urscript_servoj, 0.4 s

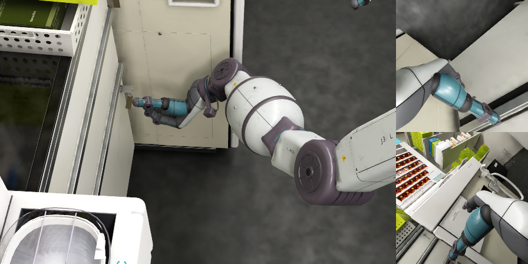R joints 27 35 -27 110 66 9 44, 640 -94 645, 44 90 -3, 89 -44 10, 119, tips 21 -14 152, 30 130 154, 6 130 155. L joints 58 14 -33 55 -33 -52 -91, 846 352 365, 78 63 0, 0 0 100, 53, tips 74 25 140, 29 -46 134, 7 -51 136. Torso joints 287. Camera -15 862 1666, 45 -35 -82, -65 -76 -3
servoj([0.4672, 0.6035, -0.4677, 1.9239, 1.1581, 0.1646, 0.7675]) # right
rq_move(0) # right
set_thumb([0.021, -0.014, 0.152]) # right
set_index([0.030, 0.130, 0.154]) # right
set_middle([0.006, 0.130, 0.155]) # right
servoj([1.0143, 0.2462, -0.5822, 0.9571, -0.5821, -0.9049, -1.5961]) # left
rq_move(142) # left
set_thumb([0.074, 0.025, 0.140]) # left
set_index([0.029, -0.046, 0.134]) # left
set_middle([0.007, -0.051, 0.136]) # left
set_torso([0.287])

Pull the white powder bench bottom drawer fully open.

servoj([1.0800, 0.2276, -0.5867, 0.8016, -0.6020, -0.8173, -1.5530]) # left
rq_move(147) # left
set_thumb([0.092, 0.023, 0.132]) # left
set_index([0.029, -0.045, 0.133]) # left
set_middle([0.007, -0.051, 0.135]) # left
